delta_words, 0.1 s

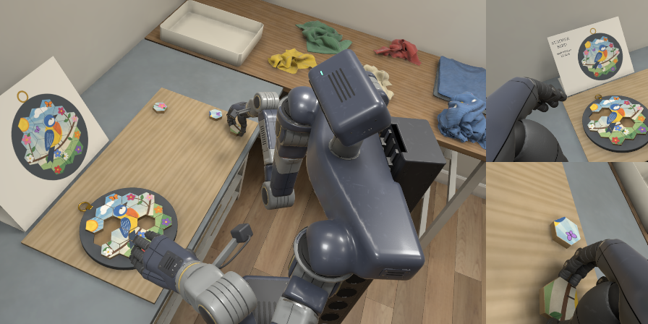R 118 1095 1179, 0 100 0, -53 0 85, 46, tips 15 14 124, 24 75 125, 6 74 125, -10 40 65, -21 39 59. L -39 738 429, 1 87 50, 89 21 -39, 96, tips 15 12 123, 21 -106 124, 4 -106 125, -13 -107 122, -28 -104 102. Base. Camera 1122, 10 73 67, 99 -13 0

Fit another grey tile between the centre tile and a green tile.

R up 3 away 1 close 16t501508499i500499499m499497499r500500497l500500498 L right 0 tipaway 0 B500500500
